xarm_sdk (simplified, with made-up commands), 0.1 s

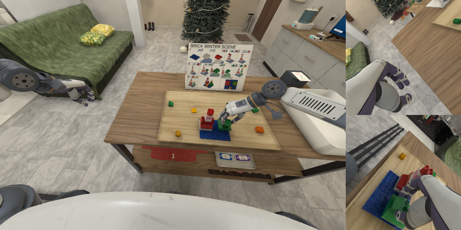R 487 -242 887, 0 0 -100, -1 100 0, 25, tips 15 28 124, 23 68 125, 6 68 125, -10 43 56, -22 42 51. L 469 429 990, 0 0 -100, -99 17 0, 16, tips 15 -31 124, 24 -62 126, 6 -62 125, -10 -40 66, -22 -39 60. Base. Head 5 51. Camera 126 7 1365, 62 6 -78, 9 -100 0
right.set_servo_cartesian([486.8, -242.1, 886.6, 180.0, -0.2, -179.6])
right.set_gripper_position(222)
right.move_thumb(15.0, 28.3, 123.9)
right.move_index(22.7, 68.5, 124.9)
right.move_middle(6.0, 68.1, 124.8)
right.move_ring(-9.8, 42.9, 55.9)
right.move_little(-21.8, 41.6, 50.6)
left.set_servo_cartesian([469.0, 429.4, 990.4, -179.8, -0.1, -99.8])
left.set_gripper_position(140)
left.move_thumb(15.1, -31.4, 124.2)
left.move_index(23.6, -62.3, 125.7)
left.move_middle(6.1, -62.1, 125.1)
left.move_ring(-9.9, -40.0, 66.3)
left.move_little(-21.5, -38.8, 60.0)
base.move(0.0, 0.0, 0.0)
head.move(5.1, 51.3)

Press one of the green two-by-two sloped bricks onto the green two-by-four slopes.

right.set_servo_cartesian([486.5, -242.3, 886.6, 180.1, -0.2, -179.9])
right.set_gripper_position(90)
right.move_thumb(18.0, 67.2, 105.9)
right.move_index(21.7, 47.5, 117.9)
right.move_middle(5.3, 47.2, 115.9)
right.move_ring(-9.9, 42.3, 56.2)
right.move_little(-21.4, 41.6, 50.6)
left.set_servo_cartesian([468.9, 429.4, 990.6, -179.8, -0.1, -99.8])
left.move_thumb(15.4, -31.7, 124.5)
left.move_middle(6.1, -62.9, 125.7)
left.move_ring(-9.9, -40.0, 66.4)
left.move_little(-21.4, -39.4, 59.7)
base.move(0.0, -0.1, 0.0)
